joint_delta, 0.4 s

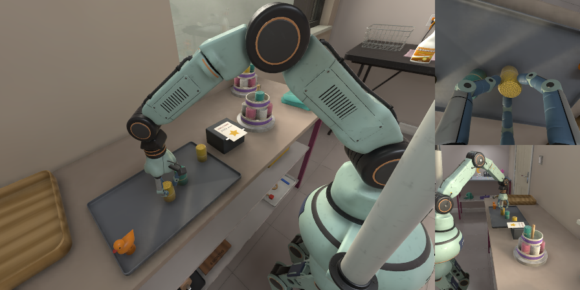R joints -38 38 87 -4 52 -33, 443 343 78, 0 -1 -100, 30 96 -1, 35, tips 0 -21 146, 24 14 146, -24 14 146. Torso joints 311. Base. Camera 9 504 595, 56 -52 -64, -71 -71 -5

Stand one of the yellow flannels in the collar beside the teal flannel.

R516439502504557478484t500509496i488493495m513493495
